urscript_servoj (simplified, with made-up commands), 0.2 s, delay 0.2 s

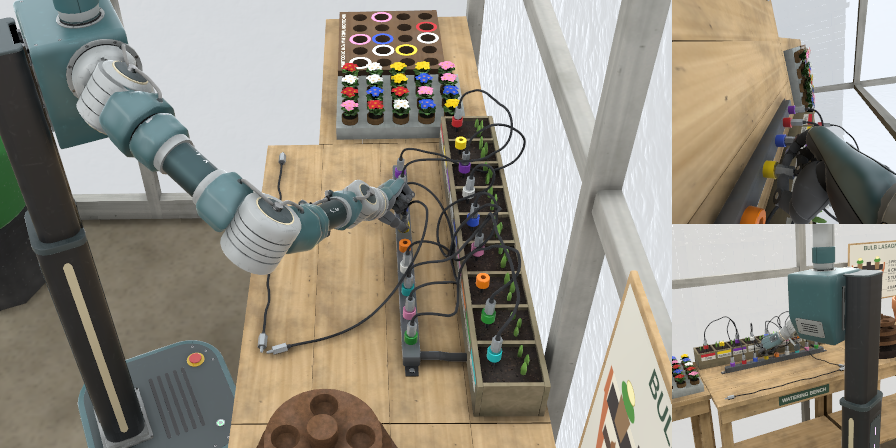R joints 52 64 -87 98 18 -11 3, 573 -233 52, 62 -18 -76, 37 93 8, 3, tips 16 33 107, 19 58 109, 7 44 64, -10 42 56, -22 42 52. Torso joints 763. Base. Camera -40 -1353 1192, 28 69 -67, 92 -40 -3
servoj([0.9029, 1.1106, -1.5101, 1.7127, 0.3113, -0.1857, 0.0559])
rq_move(247)
set_thumb([0.016, 0.033, 0.107])
set_index([0.019, 0.058, 0.109])
set_middle([0.007, 0.044, 0.064])
set_ring([-0.010, 0.042, 0.056])
set_little([-0.022, 0.042, 0.052])
set_torso([0.763])
set_base([0.000, 0.000, 0.0000])

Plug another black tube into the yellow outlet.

servoj([0.9118, 1.1116, -1.5193, 1.7137, 0.3198, -0.1837, 0.0547])
rq_move(214)
set_thumb([0.017, 0.025, 0.106])
set_index([0.017, 0.068, 0.107])
set_middle([0.007, 0.043, 0.074])
set_ring([-0.010, 0.041, 0.064])
set_little([-0.022, 0.041, 0.056])
set_base([0.000, 0.000, -0.0003])
